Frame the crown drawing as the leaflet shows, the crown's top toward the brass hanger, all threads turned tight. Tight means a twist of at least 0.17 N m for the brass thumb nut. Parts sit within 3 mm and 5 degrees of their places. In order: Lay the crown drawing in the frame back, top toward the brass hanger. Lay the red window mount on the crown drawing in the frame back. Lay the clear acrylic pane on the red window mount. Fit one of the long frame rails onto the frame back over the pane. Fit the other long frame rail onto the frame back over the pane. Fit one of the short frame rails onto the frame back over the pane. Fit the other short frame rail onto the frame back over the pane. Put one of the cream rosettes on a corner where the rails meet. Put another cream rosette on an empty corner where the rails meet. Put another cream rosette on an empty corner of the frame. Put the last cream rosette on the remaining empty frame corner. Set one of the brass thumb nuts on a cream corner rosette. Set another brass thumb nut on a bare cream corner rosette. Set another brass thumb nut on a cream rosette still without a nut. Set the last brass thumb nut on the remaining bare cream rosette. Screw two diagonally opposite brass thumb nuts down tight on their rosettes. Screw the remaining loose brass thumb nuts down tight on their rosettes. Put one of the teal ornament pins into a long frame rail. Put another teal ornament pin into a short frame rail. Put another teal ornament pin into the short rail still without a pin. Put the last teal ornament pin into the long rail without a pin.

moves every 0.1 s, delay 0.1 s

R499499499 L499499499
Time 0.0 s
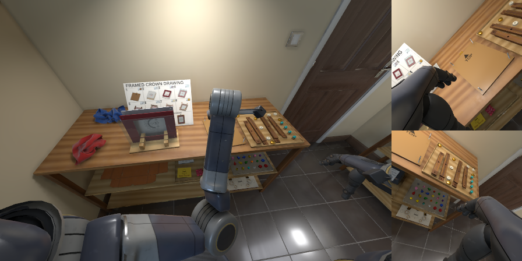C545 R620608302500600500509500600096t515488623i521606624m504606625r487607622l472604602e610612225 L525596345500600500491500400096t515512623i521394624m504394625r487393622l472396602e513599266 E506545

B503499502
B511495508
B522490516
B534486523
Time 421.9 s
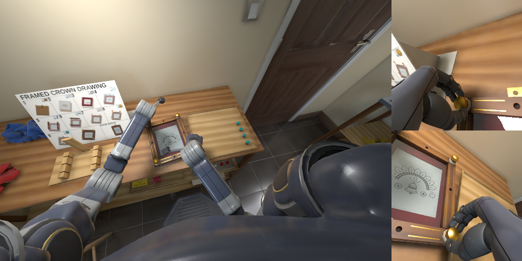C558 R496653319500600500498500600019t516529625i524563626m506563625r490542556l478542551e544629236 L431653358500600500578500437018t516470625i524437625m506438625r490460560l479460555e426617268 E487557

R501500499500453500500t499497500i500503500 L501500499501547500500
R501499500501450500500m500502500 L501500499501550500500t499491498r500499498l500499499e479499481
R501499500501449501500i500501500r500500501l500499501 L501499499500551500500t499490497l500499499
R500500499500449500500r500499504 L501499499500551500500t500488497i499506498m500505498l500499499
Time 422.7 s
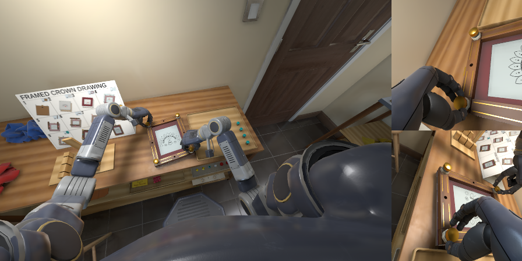C558 R496652319500600501400500501026t515526625i524567626m506567625r490540563l478540555e557632259 L431653358499600500440500420017t515469625i524437625m506438626r490458557l478458551e409612261 E487557

R503501499499450499500t500502500 L501499499500551499500
R501501499500454499500i500494500m500495500 L501499498500547500500t500489497i499506498m500505498
R501500498500481500500t500503499i500498499m500499499 L501499498500520500500t500495499i499503499m500502499
R501500498499519500500t500508498i500497499m500499499r500500499l500500499 L501499498499482500500t500501500i500499500m500499500
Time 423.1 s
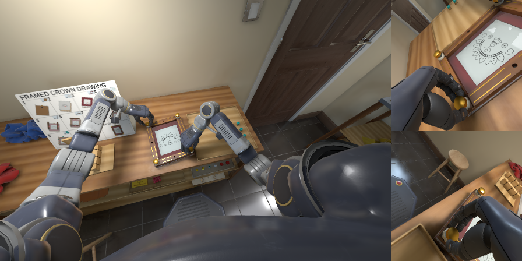C558 R496652319500600501422500437020t515527625i524563626m506562626r490540566l479539560e564625285 L431653358500600501403500476017t516470625i524437625m506438626r490458556l478458551e409598278 E487557

R502500497500542500500t501513497i499495498m500497499r500500497l500500497 L501499497499459500500t499502500i500498500m500498500
R501499498500548500500t502514496i499493498m500495498l501500497 L501500497500451500500t500503500i500497500m500497500e495530460
R500499499500550500500r500500497 L501500498500450500500t500504500i500497500m500497500
R500500499500550500500t504512497m499494498r500500497l501501497 L501499499500451500500t500503500
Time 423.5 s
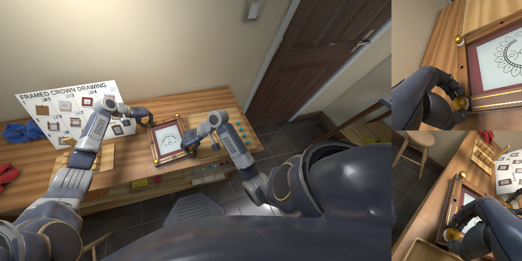C558 R496652319500600500400500491017t513531624i524562625m507563625r491540564l479539557e561630269 L431653358500600500433500426023t515472625i524434626m506434626r490458556l478458551e407608266 E487557

R500499499500550500500t504512497i498494498 L502499500500451500500m500498500r500501501
R500499499500550500500t504512497r500500497 L502499500500450500500r500501502l500501501
R500499499501551500500r499500497l500500498e476491451 L501499499500450500500t500499500r500502506l501502505
R501500499501552500500 L501499499500449500500r500501505l500501504
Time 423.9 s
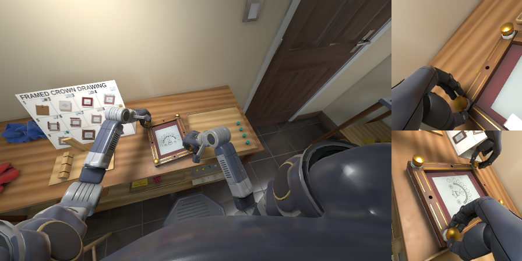C558 R496653319500600499421500561017t514530624i524562625m506563625r491540561l479540555e551631245 L431653358501600500500500400027t515474625i524432626m506432626r490459557l478459552e413617257 E487557

R500500499500552500500r500501497l500500498 L501500499500447501500m500501500l500500504
R500500499500553500500e484495489 L501500500499446501500t500494500i500506500m500506500r500500505l500501505e521495529
R501500499501555499500e470494493 L501500500499445500500t500494500l501501504
R500499499t501506499i499496499m500497499 Lt500494500i500506500m500506500
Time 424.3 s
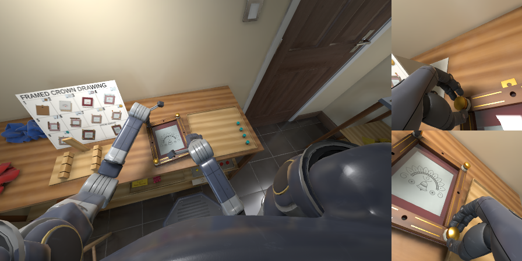C558 R496653319499600499477501597017t515531624i524563625m506563625r490541558l479540553e543628233 L431653358501600500563500423024t515473625i524433626m506434626r490460563l478460557e423619264 E487557

R500499499501489500500t499500500i500499500m500500501r500499501l500500501 L500500499499511501500t500499499i500506499m500506499
R501500499500458500500t500499500i500502500m500502500 L500500498499542501500i500504500m500501499
R500499499500448500500t500497500i500503500m500503500 L501500498500552501500t500491497i499502499m500502498e478506470
R500499499500447500500t499497500i500503500m500504500 L502500498500554500500t500486497i498504498m500503498r500500498l500500498
